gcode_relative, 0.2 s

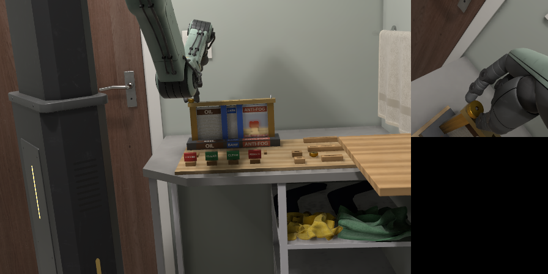R 513 520 196, 2 1 -100, 32 95 1, 0, tips 4 41 148, 36 67 150, 8 53 85, -13 50 75. Base. Camera -390 -937 444, 53 82 -23, 83 -56 -7

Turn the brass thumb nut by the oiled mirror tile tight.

M100 (thumb) 6.2 -0.1 0.0
M100 (index) -1.3 -2.2 -0.9
